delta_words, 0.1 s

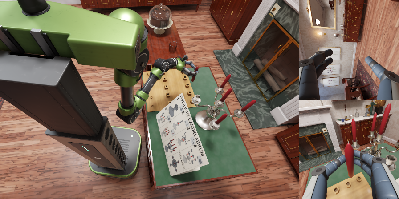R 311 725 676, 92 32 -20, -22 2 -98, 13, tips 0 -14 144, 12 15 146, -12 16 147. L -560 734 926, -12 18 98, 2 98 -18, 80, tips 0 49 146, 12 -48 147, -12 -48 147. Base. Camera 1817, 2 85 53, 100 -2 0

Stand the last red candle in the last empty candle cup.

R left 1 up 31 near 65 cw 13 close 13t500514494i500487495m500485494 L right 0 tipaway 0 open 1t500500500i500500500m500500500 B500500500
